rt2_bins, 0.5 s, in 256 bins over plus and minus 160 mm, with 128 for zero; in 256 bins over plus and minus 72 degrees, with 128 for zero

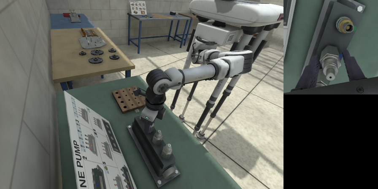R 801 193 137, 0 0 -100, -89 -45 0, 44. Base. Camera 1063 439 596, -49 -60 -64, -81 58 8

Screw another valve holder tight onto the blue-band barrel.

0 128 128 128 128 128 132 209 128 128 128
